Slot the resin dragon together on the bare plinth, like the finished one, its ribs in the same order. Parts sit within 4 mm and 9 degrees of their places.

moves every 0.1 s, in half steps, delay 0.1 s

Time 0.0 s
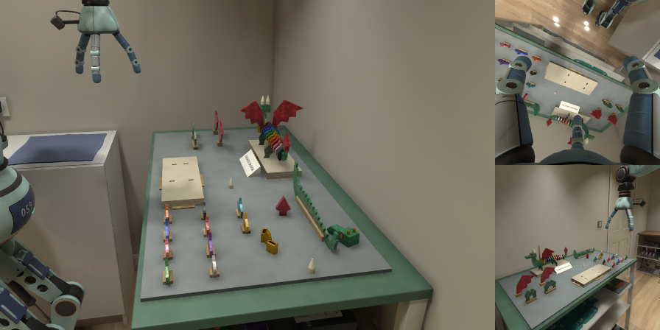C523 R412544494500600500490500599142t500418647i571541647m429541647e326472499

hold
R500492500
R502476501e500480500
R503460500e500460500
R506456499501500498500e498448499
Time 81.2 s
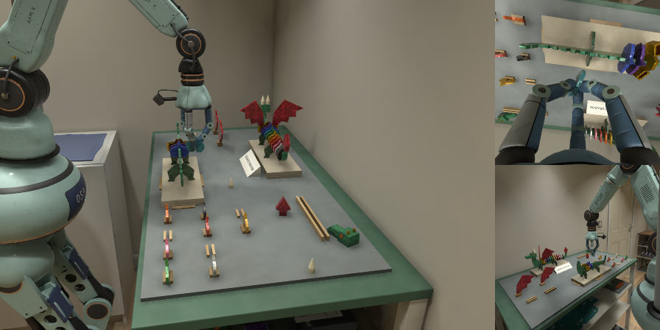C523 R463590503500600496518504598003t500488647i506505645m494505646e398471499

R456510550499464502500
R458510546500464500500
R462510542502468501500
R472508531500476500500
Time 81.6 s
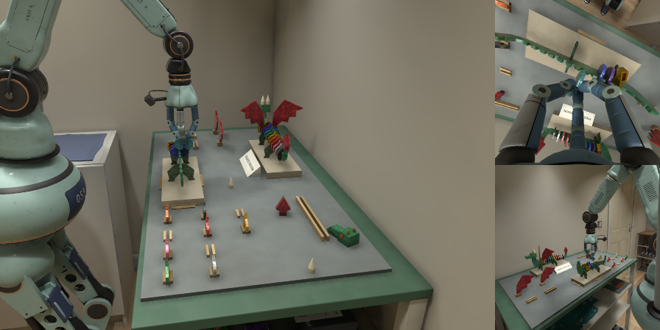C523 R453593514501600495491505599003t500488647i506505645m493505645e393469502

R482504521500484500500i496489496m506488494
R490502510
hold
hold
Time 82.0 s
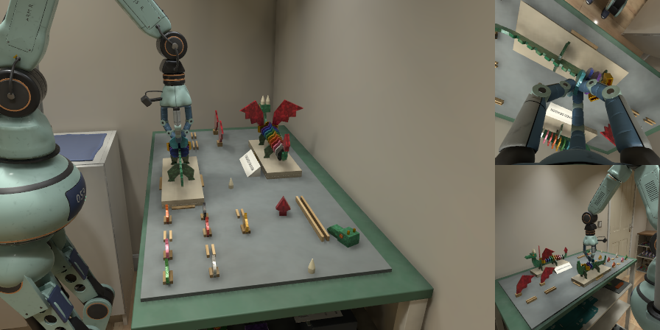C523 R450593517501600495481505598003t500488647i507505645m493505645e391468503

hold
hold
R502504501499500504500
R503508502497500508500
R504512501497500508500
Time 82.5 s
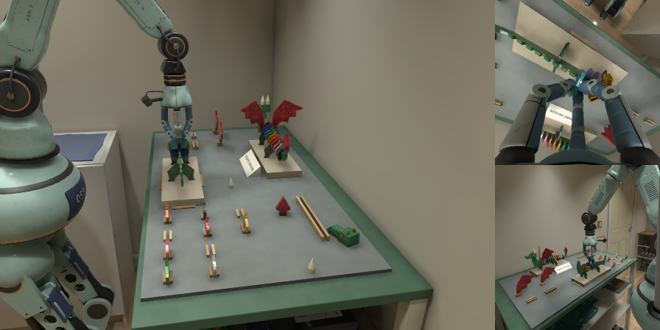C523 R450594518499600494481505598003t500488647i507505645m493505646e392469504

R502514501
R500516500
R498516499
R498520499
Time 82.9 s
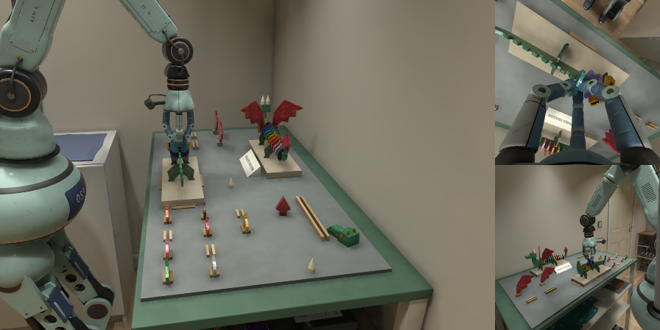C523 R450597518497600493481506598003t500488647i507505645m494505645e396470505

R500520500
R502514501
R500506500
Rt500516491i496489495
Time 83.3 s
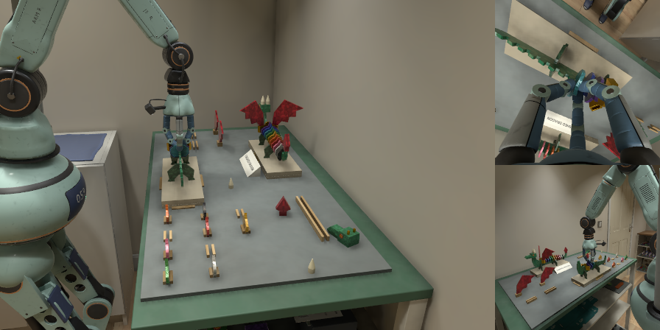C523 R450600518497600493481506598003t500488647i507505645m494505645e398472505

hold
hold
Rt500508496i498495498m503495498
Rt500500501i500500501m501500500
Rt500498500i502501500m498501500
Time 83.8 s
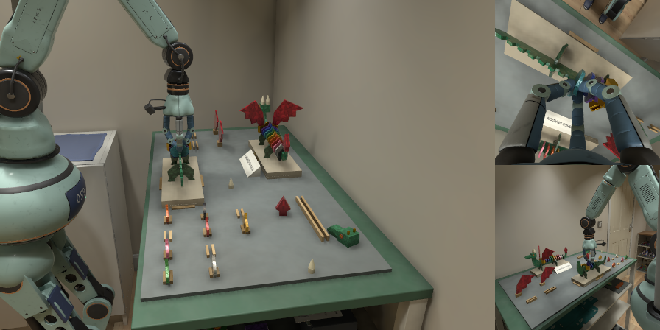C523 R450600518497600493481506598003t500488647i507505645m493505646e398472505

Rt500496500i504502500m496502500
Rt500495499i506503500m493503500
Rt500496499i508504501m491504501
Rt500499499i508504501m491505501
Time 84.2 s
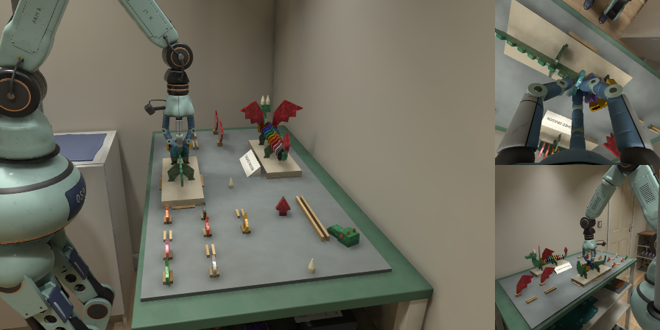C523 R450600518497600493481506598012t500483647i510506645m490506645e398472505

Ri507504502m492505502
R500492500
R502476501i504503501
R500464503i500500501m499502501
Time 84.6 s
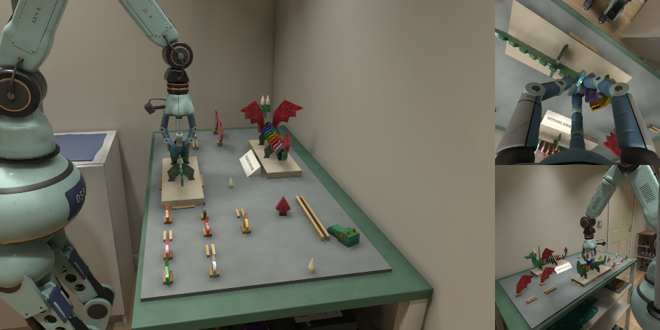C523 R450599517497600493481506598023t500482647i518510647m482510647e398471505

R498460506503500500500i497499500m503499500
R496470512507500498500
R497488515508500496500
R498504513507500498500m502499500
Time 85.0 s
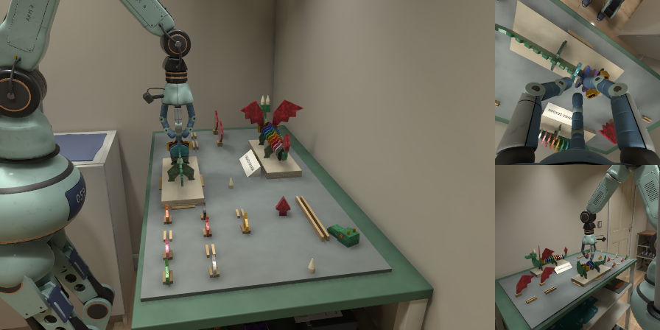C523 R450592519498600497481503598021t500482647i516509647m484510647e392469504

R500516507
R500520503
R500520500
R500516500
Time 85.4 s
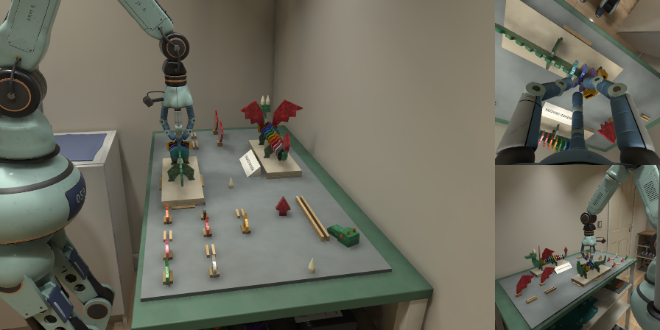C523 R450595521499600499482501598019t500483646i515509647m485509647e393469504

Rt500499501
hold
Rt500498502
Rt500497502
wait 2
R500496493500504500500t500492502i503501500m497502500
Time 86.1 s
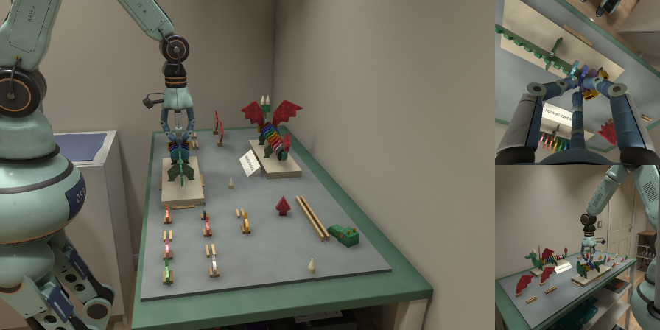C523 R450595521499600498482501598018t500484646i515509647m485509647e394469504

R501486478501508498500t500491502
R505486449503518500500t500495500m497501500
R508494422502528501500t500500499
R510500408500534500500t500502499
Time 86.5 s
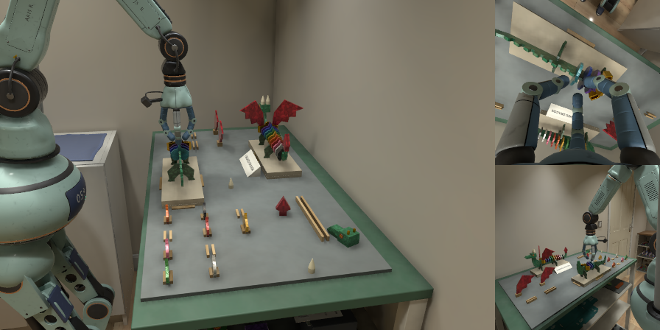C523 R450593516499600499489501599027t500476648i518510647m482510647e392468502

R511500404498536499500
R512500402498536499500t500502500
R511500401500536500500
R511500401499536502500
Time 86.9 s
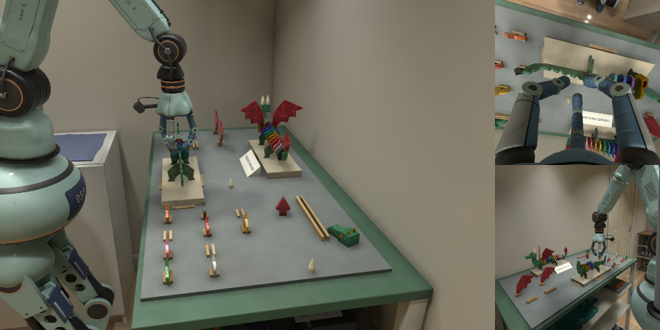C523 R452593495500600500515500599026t500478647i518510647m482510647e392468496

R510500403497536500500
R511500404498538499500
R510500403498538499500
R511500401497536500500
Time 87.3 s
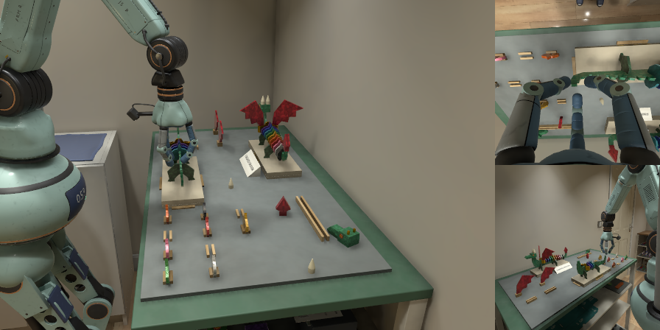C523 R454593474499600501542500591026t500479647i518510647m482510647e395470489

R512502402497536500500
R510504406500536500500
R508508404500536500500
R510514406498536499500
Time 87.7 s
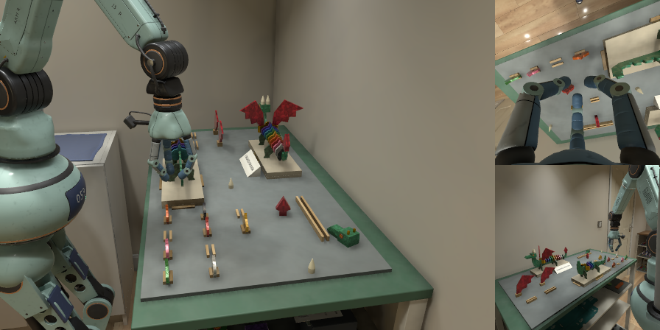C523 R457594453499600501565500576026t500479647i518510647m482510647e399473480

R510520406498536499500
R510524408498536499500
R510530408497538500500
R511536411497538500500
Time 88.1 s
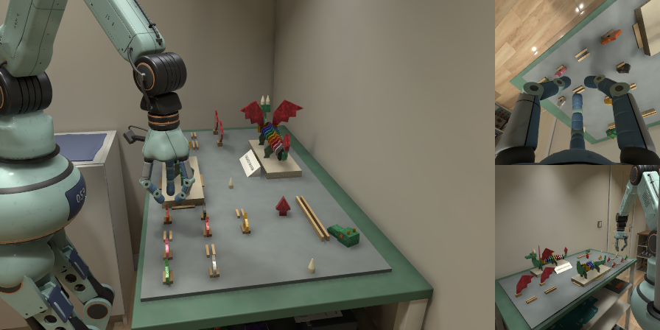C523 R459598432500600501583500555026t500479647i518510647m482510647e405479469

R509538414498536499500
R508538419498534499500
R509536424498530499500
R506526445498522499500
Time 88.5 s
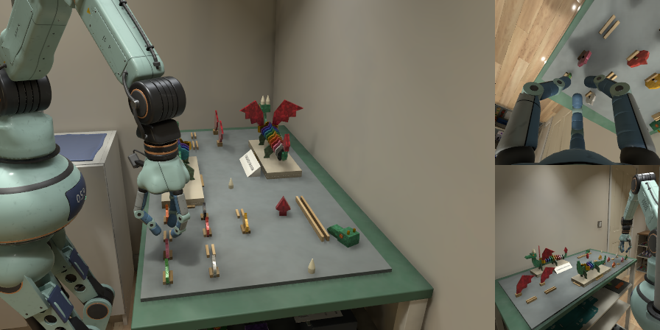C523 R461606413500600501595500531026t500479647i518510647m482510647e410488457

R505516464498516499500
R503508482
hold
hold
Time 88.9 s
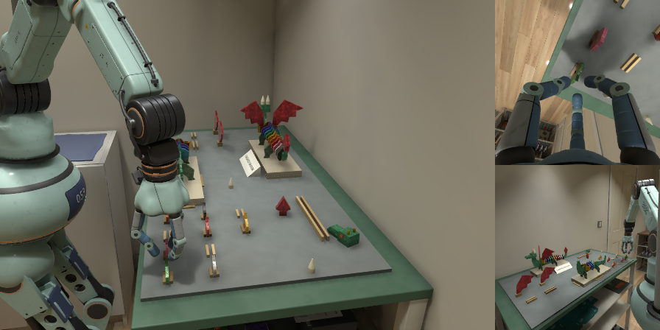C523 R462610404500600500598500518026t500479647i518510647m482510647e413494452

hold
hold
R500510503
R500524503502500501500
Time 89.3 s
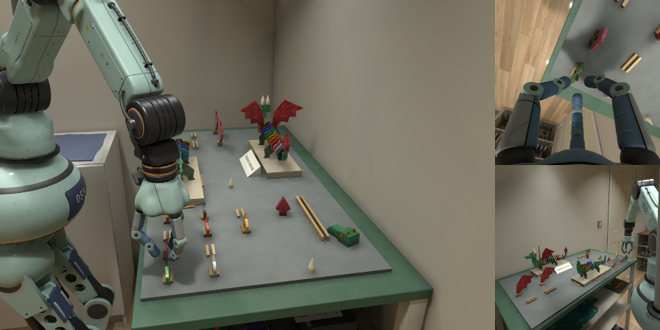C523 R462610405500600500598500519026t500479647i518510647m482510647e413493452

R502534501
R500536500
R500530500
R500524500
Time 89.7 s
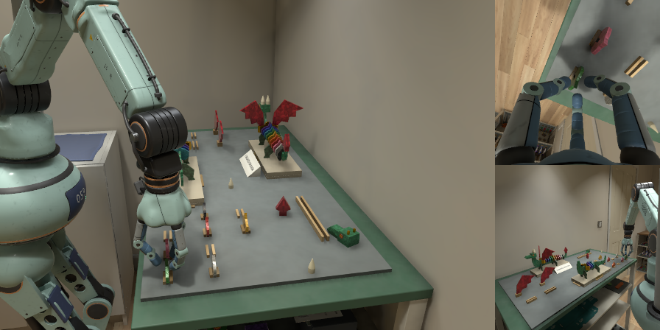C523 R462616405499600501598500519026t500479647i518510647m482510647e415497450

R500512500
R500504500
hold
Rt500506500i495497500m505497500
hold
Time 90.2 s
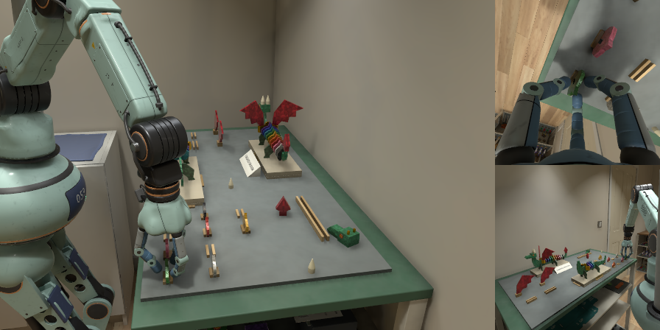C523 R462619405500600501598500519026t500479647i518510647m482510647e416499449

Rt500506500i495497500m505497500
Rt500506500i494497500m505497500
Rt500506500i495497500m505497500
Rt500502499i494497499m506497499
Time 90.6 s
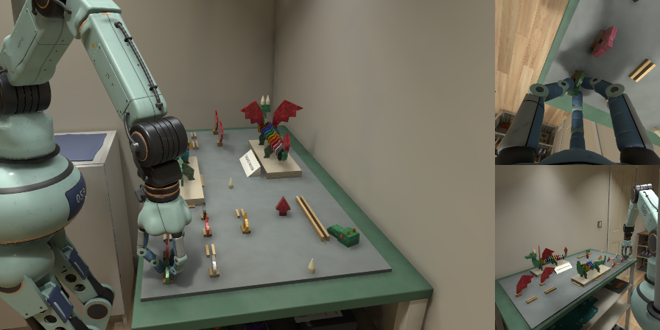C523 R462619405500600501598500519013t500486647i513507647m487507647e416498449

Rt500500499i494496499m501499499
Ri494496499
Rt500503499i498498499m502498499
Rt500509497i495496496m508495496
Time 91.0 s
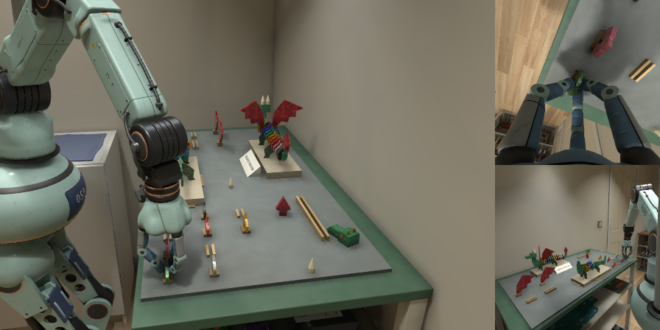C523 R462619405500600501598500519008t500486647i508505648m490506647e416498449

Rt500513494i490493492m514492493
Rt500515493i486490490m515491491
Ri487490491m512491492
Ri488490491
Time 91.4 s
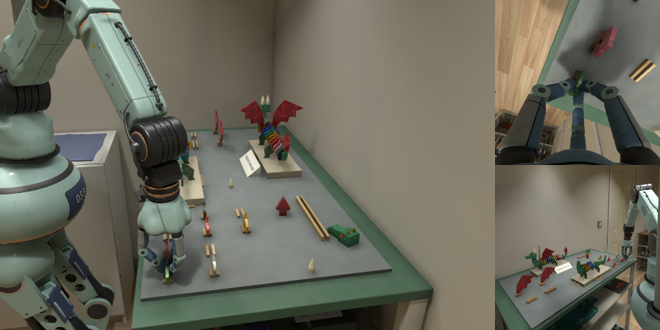C523 R462619405500600501598500519003t500488647i506505646m494505646e416499449

R500490503t500513493m510490492
R499474504500498500500i488489491
R499458519500492500500
R495450541500480500500
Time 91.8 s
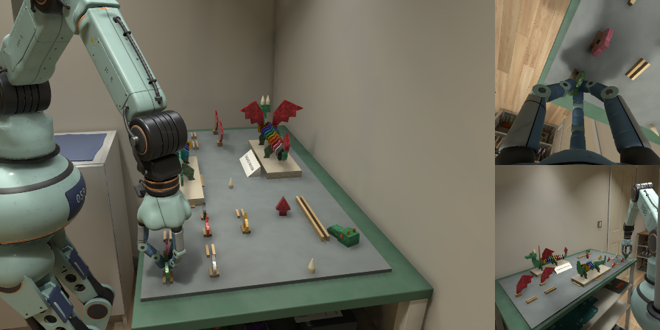C523 R462616406500600500598500520002t500488647i506505646m494505645e415497450

R493444560499470502500
R493438570499464502500i489489492m510490493
R493436574500462503500
R491438576500464503500
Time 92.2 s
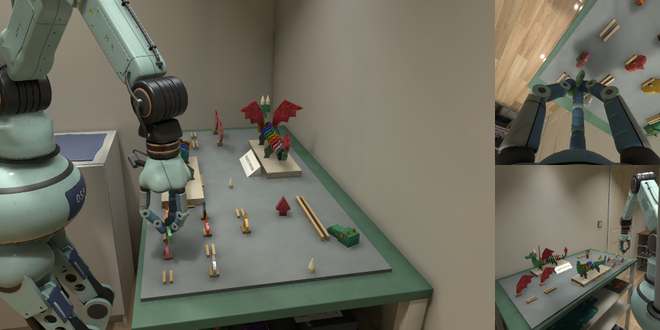C523 R461603419499600499591501542002t500488647i506505646m494505645e410486460

R492444578500464503500
R491452580502462501500
R491460583502462501500i490488492m509490493
R491468586499464502500
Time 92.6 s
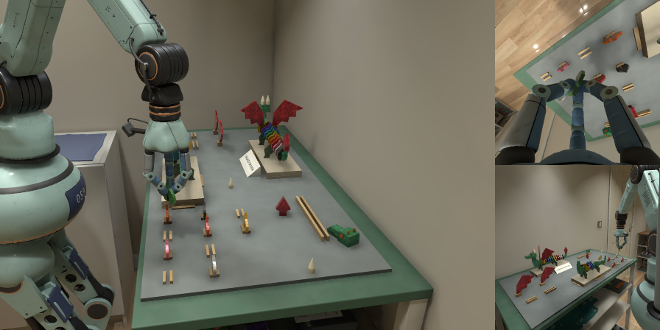C523 R459591436499600499576502565002t500488647i506505646m494505646e403477472

R491476590499462502500
R490484594502462501500i487492491m513492492
R490490594502464501500
R490496597500464500500
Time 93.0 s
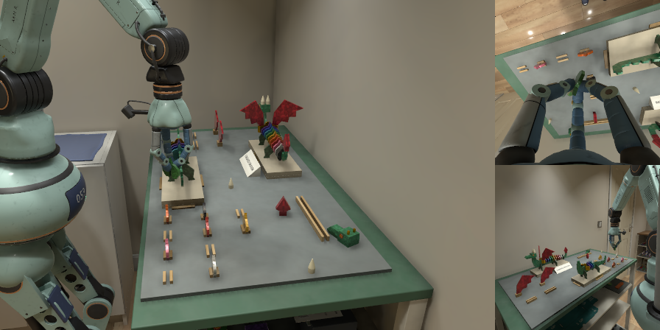C523 R457587456498600498554503584002t500488647i506505646m494505646e396471483

R489502599500462500500
R490506602499462502500
R490508597500464500500
R490512597502464501500
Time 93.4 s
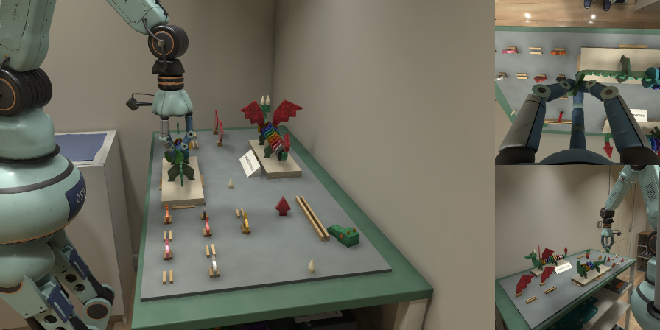C523 R455587477499600495529505596002t500488647i506505646m494505646e391468491

R490514597502462501500
R490518597500462500500
R490520594500464500500
R489520589500466500500t500513493i487490490m512491491
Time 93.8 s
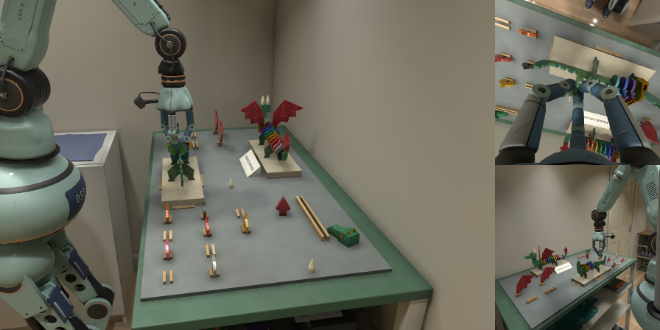C523 R452591498500600495501505600002t500488647i506505646m494505646e390467497

R491518573500472500500
R494512552503480500500
R497506528503488500500
R499502512
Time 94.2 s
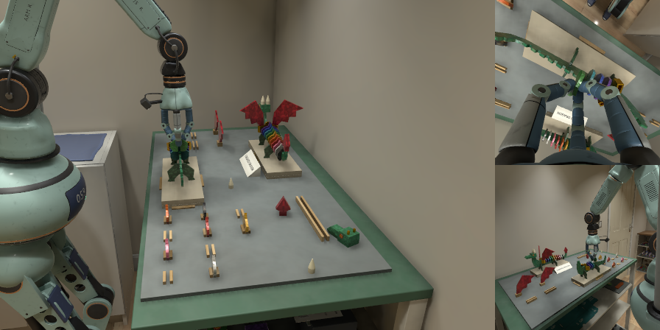C523 R451594512501600495482505598002t500488647i506505646m494505645e392468502

hold
hold
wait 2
R502506501498500499500
R502512501
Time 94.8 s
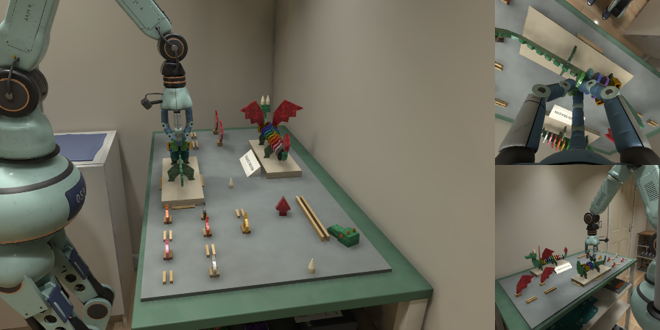C523 R451594513501600495481505598002t500488647i506505646m494505645e392468502

R500514503498500499500
R502514501
R500516500
R498518499
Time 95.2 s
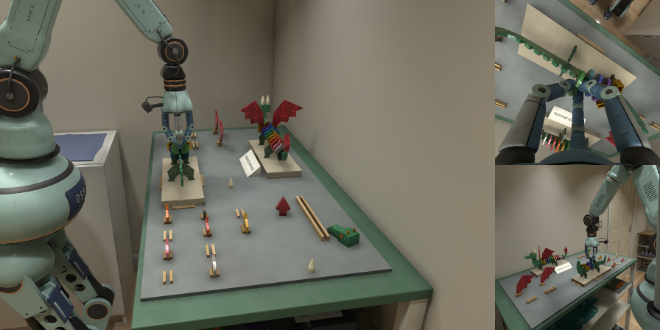C523 R451597513502600494481506598002t500488647i506505646m494505645e394469503

R498518499
R500518500i488490491
R500512500
R500506500
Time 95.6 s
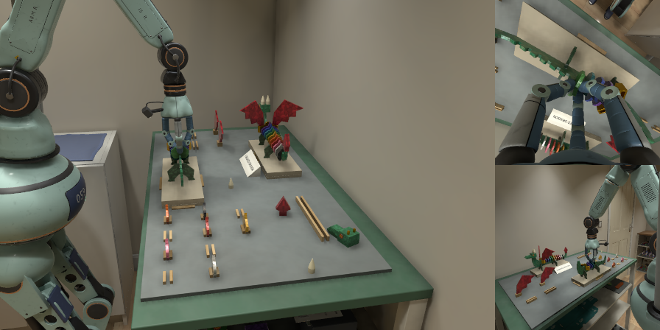C523 R451600513502600494481506598002t500488647i506505646m494505645e396471503

Ri487491491
hold
hold
Rt500512494i489492492m510493493
Rt500505497i497497497m503497497
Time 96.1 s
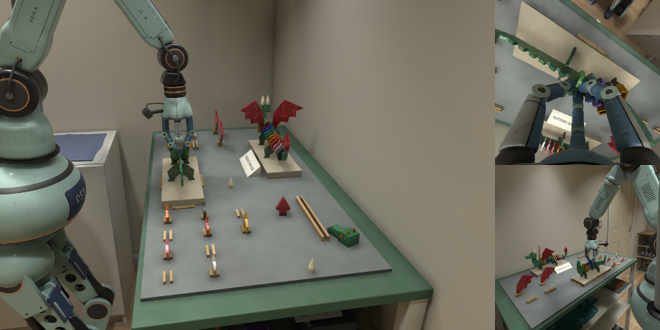C523 R451601513502600494481506598002t500488647i506505646m494505645e397471504

Rt500497499i506502500m494502500
Rt500495499i509504501m491504501
Rt500495500i510504502m490504502
Ri510505502m491504502
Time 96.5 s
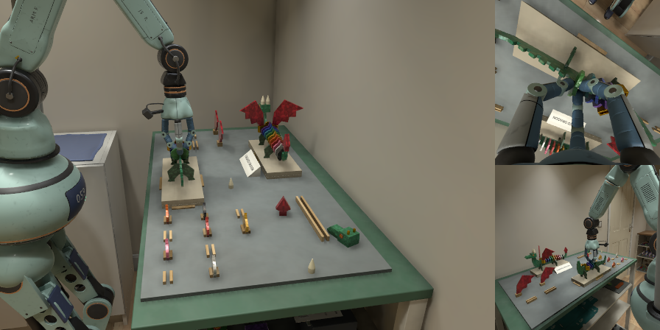C523 R451601513502600494481506598011t500484646i510506645m489506645e397471504

Rt500499500i508505502m493504502
Rm495504502
R499492502
R499476502i502504501
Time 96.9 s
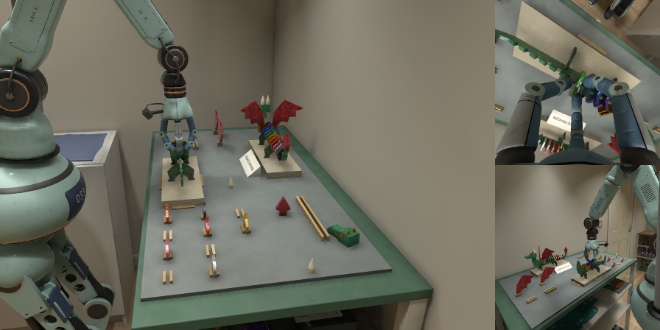C523 R451601513502600494481506598022t500482646i518508646m482508647e397471504

R499464504i500502501m500503501
R500458507503500502500i497499500m503499500
R500470510506500505500i496498499m503498499
R499488514508500503500i497498499m503498499
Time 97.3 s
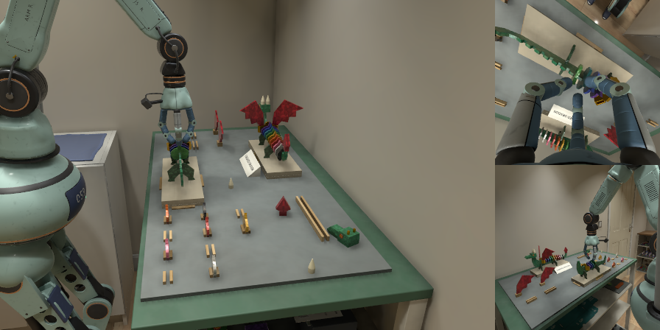C523 R451593514501600496481505598023t500482646i518511647m483511648e392468503

R499506514506502502500
R500516507503502502500i499499500
R500520500
R500520500t500500501
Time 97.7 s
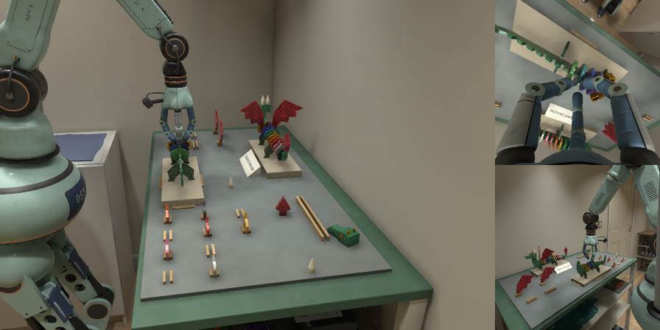C523 R451594516499600499482501598020t500483646i515509647m484509647e393469503

R499516502
Rt500499501
hold
hold
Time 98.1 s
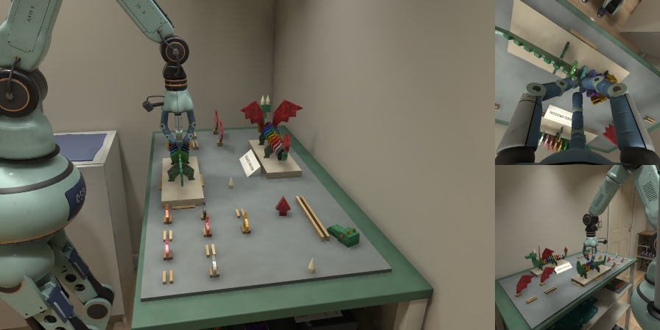C523 R451596517499600499482501598019t500484646i515509647m484509647e394469503

Rt500498502
Rt500497502
hold
R500508500
hold
R501500496t500492502i503502500m497501500
R503488492502504501500t500491502
R515482479502512501500t500492501
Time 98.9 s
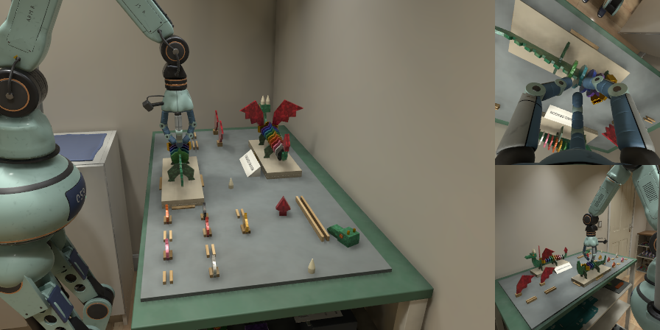C523 R451596516499600499482501598023t500480648i516509647m483509647e394469503

R528484461500524500500t500500499m499501500
R538488448500532500500t500503499
R541490441500536500500
R544490440500536500500t500502499
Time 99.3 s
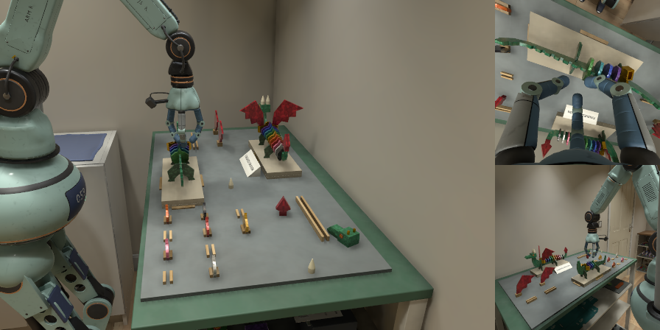C523 R457592507499600500501500600027t500478647i518511647m482510647e395470500

R544492440498536499500
R544494440498536499500
R543496442500536497500
R542496439501538498500
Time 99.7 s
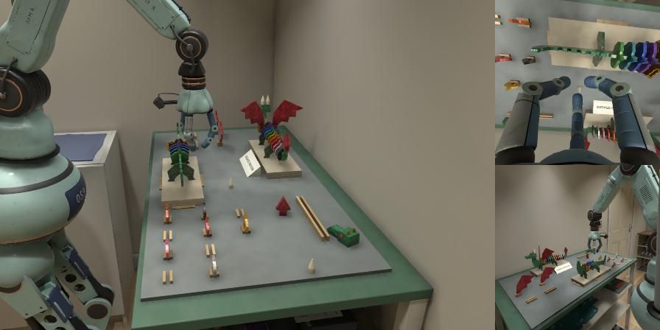C523 R467591494499600500528500596026t500479646i518511647m482511647e400472496

R542498439500538500500
R544500440498536499500
R543502442498536499500
R543506442498536499500
